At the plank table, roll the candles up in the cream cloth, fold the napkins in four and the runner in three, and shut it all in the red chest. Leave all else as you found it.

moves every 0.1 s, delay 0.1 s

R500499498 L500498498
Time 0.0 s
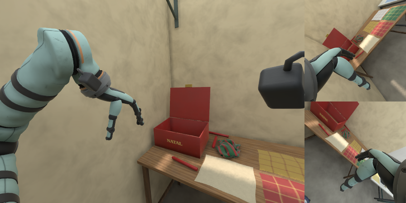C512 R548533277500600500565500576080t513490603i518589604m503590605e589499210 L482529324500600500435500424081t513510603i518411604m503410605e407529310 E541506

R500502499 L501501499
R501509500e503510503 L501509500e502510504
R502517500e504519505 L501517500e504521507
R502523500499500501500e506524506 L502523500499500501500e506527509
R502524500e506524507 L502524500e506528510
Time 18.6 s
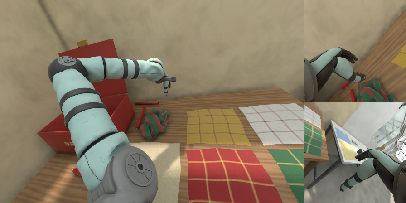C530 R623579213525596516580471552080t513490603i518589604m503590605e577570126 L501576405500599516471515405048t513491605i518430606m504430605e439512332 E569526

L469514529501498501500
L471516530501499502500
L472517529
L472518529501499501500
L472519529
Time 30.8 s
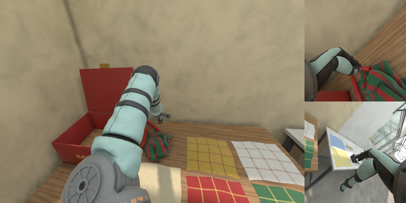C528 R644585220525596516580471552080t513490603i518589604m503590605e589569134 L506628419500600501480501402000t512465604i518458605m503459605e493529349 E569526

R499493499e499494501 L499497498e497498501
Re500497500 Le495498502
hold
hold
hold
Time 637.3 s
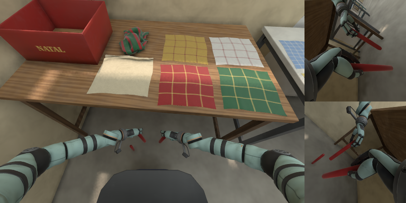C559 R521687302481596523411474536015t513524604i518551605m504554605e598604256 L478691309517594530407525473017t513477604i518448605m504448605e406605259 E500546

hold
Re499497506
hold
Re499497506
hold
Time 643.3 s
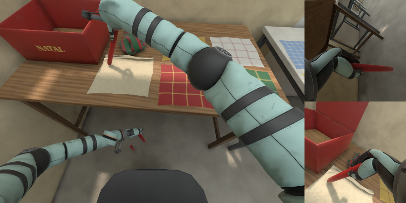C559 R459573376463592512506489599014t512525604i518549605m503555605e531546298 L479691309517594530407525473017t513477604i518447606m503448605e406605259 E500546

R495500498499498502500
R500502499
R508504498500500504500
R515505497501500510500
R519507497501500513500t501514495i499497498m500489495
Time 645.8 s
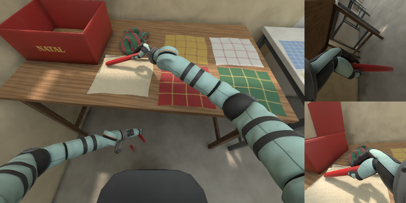C559 R480597374417554514510490599014t513525604i517549605m503555605e568581293 L478691309517594530407525473017t513477604i518447606m503448605e406605259 E500546

R506513498i500501500
R505513498 Lt502486496m500504498
R504512498t499507498m501493497
R503511498
R502509499
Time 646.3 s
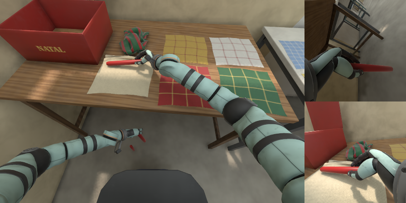C559 R482605373417554514510490599015t513525604i517550605m504555605e569585291 L478691309517594530407525473016t514477604i518447606m503449605e406605259 E500546

R502507499
R501506498
R501504498
R501502499
hold
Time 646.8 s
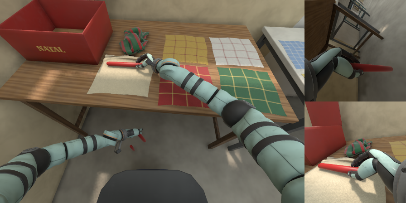C559 R483609373417554514510490599015t513525604i517550605m504555605e568586290 L478691309517594530407525473016t514477604i518447606m503449605e406605259 E500546

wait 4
R501498498
hold
R501498498
hold
hold
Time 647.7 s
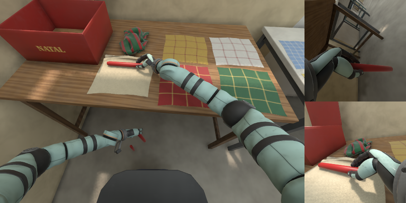C559 R483609373417554514510490599015t513525604i517550605m504555605e569586290 L478691309517594530407525473016t514477604i518447606m503449605e406605259 E500546

Rt500504499m500496499
R500499498t500501500m500499500
R500500498t500499500i500501500m500501500
Rt500498500i500502500m500502500
R501499499t500497500i500503500m500503500
Rt500497500i500503500m500503500
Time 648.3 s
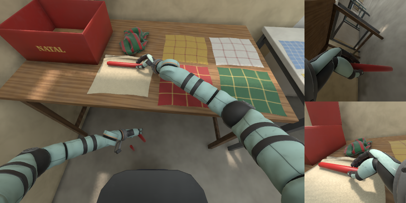C559 R483609373417554514510490599018t513523604i517552605m504556605e568586290 L478691309517594530407525473016t514477604i518447606m503449605e406605259 E500546

Rt500494500i500508500m500505500
Rt500496500
Rt500497500i500506501
hold
Ri500502500
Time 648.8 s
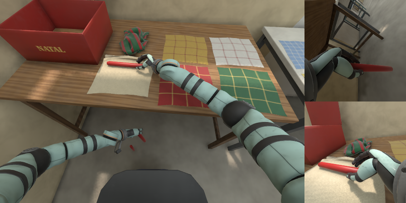C559 R483609373417554514510490599031t513518604i517561605m504561605e568586290 L478691309517594530407525473016t514477604i518447606m503449605e406605259 E500546

hold
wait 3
Le501503497
hold
Le502503496
hold
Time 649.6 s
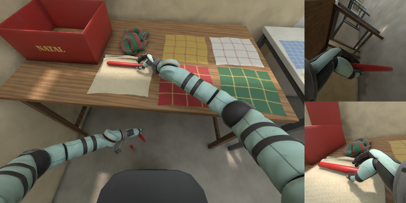C559 R483609373417554514510490599031t513518604i517561605m504562605e569586290 L478691309517594530407525473016t514477604i518447606m503449605e406606257 E500546

Le503504494
Le503506492
R501496498 L501496499500499501500
R504487497e507493503 L507486497501498502500e492480530
R508479497 L508478495501496502500e492463551
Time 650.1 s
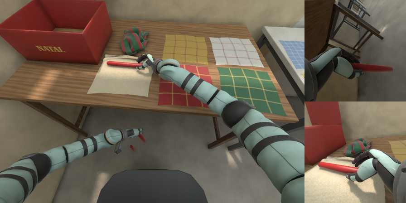C559 R484608373417554514510491599031t513517604i517562605m504562605e570585291 L479690309515594530407524472016t514477604i518447606m503449605e405604261 E500546

R517477493501499497500 L507470492501493503500e496458551
R529477487503499492500 L508462490501491506500e499462540
R538479483505498489500 L510457488501490508500e501470529
R542484481505497487500 L511456488501491508500e503478521
R543488480505497486500 L513457489501491507500e505485515
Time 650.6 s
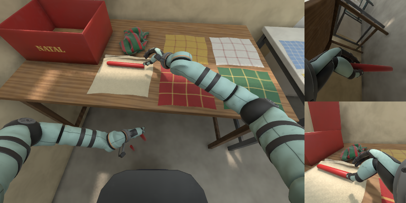C559 R498597367424563516507484598031t513517604i517562605m504562605e588579288 L483671304502594535411517459016t514477604i518447606m503449605e404585280 E500546

R542490481505498486500 L513457489501490507500t500486496i498512496m501504498e507491511
R542490481505498486500 L513456489502490507500e510496509
R543490480505497486500 L514456490502491507500e513501508
R543489480505497486500 L512456493501491506500e512503506
R543489481505498486500 L508456495501492503500e509501505
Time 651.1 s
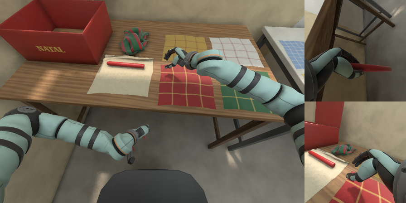C559 R522592357443579521498473596031t513517604i517562605m504562605e609568279 L489647299484592536418508443017t513477604i517448605m504449605e409583285 E500546

R542490481505498486500 L506456497501492501500e507499504
R542490480505497485500 L504456498500492501500e507499504
R536491483504497487500 L502456499500493501500e508499505
R526494488503499491500 L502457499500493500500e510499506
R515496493502499495500 L502456500500492500500e514500507
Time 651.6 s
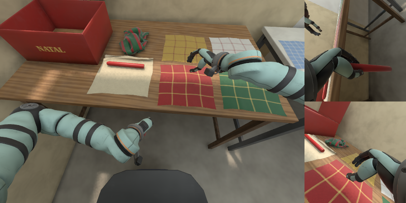C559 R544588348463589527486466593031t513517604i517562605m504562605e623555267 L491624298477591534427506432017t513477604i517448605m504449605e412583288 E500546

R505497497 L502456500500492500500e518500508
L502456500500493500500e520499509
L502456500500493501500e523489514
L503456499500493501500e522457528
L503455499500492500500e519421536
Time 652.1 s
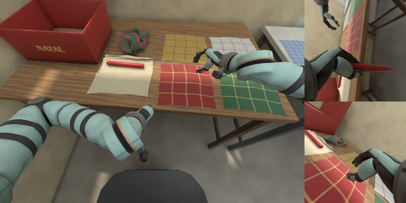C559 R547588347465590528485466593031t513517604i517562605m504562605e624554266 L492600298472591530437506422017t513477604i517448605m504449605e423574296 E500546

L502455499500492500500e517404529
L501455498500492500500e514407515
L501454498499492500500
L502454498499492500500
L501457503499492499500
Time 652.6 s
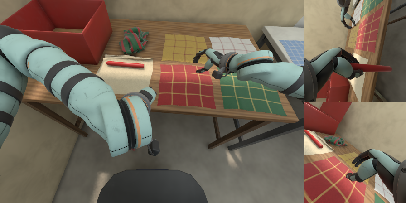C559 R547588347465590528485466593031t513517604i517562605m504562605e624554266 L492576298468591526449507414017t513477604i517448605m504449605e430528303 E500546

L499461510498492498500e492475493
L494472521498493496500e483500496
L488486531498494492500e472526499
L484496538498495490500e467545500
L483502542498495489500e471553498
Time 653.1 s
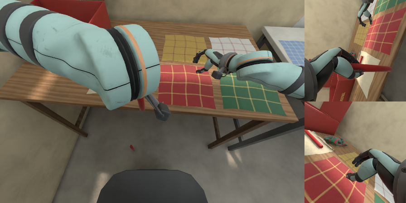C559 R547588347465590528485466593031t513517604i517562605m504562605e624554266 L490562310474595518462507408017t513477604i517448605m504449605e419531301 E500546

L483505543499495489500e477554495
L483506543499495489500e482551492
R500498498 L484507542499495489500e488546491
L484509542499494490500e493540492
L484510542499494490500
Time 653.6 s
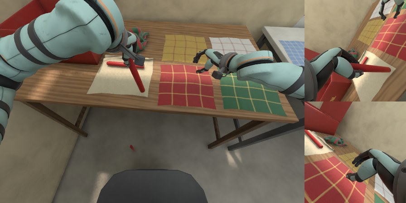C559 R547588347465590528485466593031t513517604i517562605m504562605e624554266 L482566334493599512473509404017t513477604i517448605m504449605e410555297 E500546

L485510542499495489500
L485509541499495489500t500485496i501511496m500503499
L485510540499495489500
L488509534500496490500
L492506525500497493500
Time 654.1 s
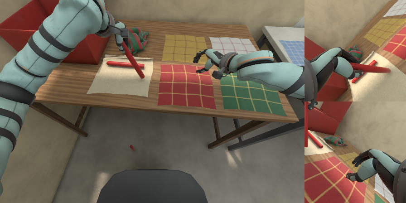C559 R547588346465590528485466593031t513517604i517562605m504562605e624554266 L474572357512599507485509402017t512478604i518448605m504448605e410565294 E500546

L496503514501498496500
hold
hold
L500498498t503485496
hold
